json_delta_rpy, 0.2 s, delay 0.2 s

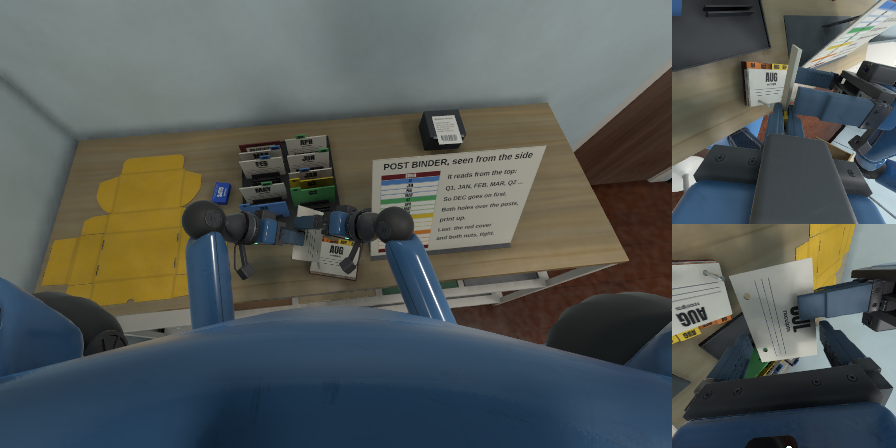R 384 51 176, 26 73 -63, -12 67 73, 94. L 351 93 181, 12 -67 -73, -27 -73 63, 7. Base. Head 0 66. Camera 90 0 855, 41 0 -91, 0 -100 0

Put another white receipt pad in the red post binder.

{"right": {"position": {"x": 0.2, "y": 1.2, "z": -0.7}, "rotation": {"roll": 0.0, "pitch": 0.0, "yaw": 0.2}, "grip": 0.57}, "left": {"position": {"x": -0.7, "y": 0.1, "z": 0.7}, "grip": 0.00}}
